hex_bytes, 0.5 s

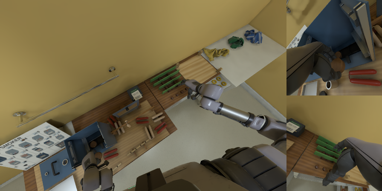R 306 644 289, 0 100 0, -33 0 94, 96, tips 15 -12 123, 26 105 124, 5 106 125, -16 106 122, -40 102 103. L -320 771 -155, -4 99 -12, 72 -6 -69, 43, tips 15 -17 124, 23 -76 126, 5 -74 125, -12 -43 55, -28 -40 51. Base. Camera 935, 0 93 36, 100 0 0

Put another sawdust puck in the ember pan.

8008008008008008000008008008008008008008008008008008008008008008008578809C4900917AC8B50800800800800800800800800800800800800800800800800800800
